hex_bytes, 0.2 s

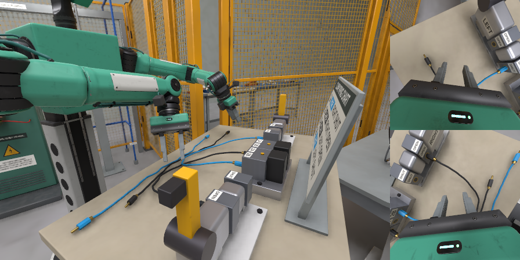R -73 236 495, 9 88 -46, -99 5 -9, 38. L 191 237 909, 45 88 14, 33 -2 -94, 40. Camera 352, -2 30 95, 100 5 0

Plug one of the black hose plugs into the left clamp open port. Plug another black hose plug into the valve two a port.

86B96283370481A995A6B8156C880C8ED8046639D5
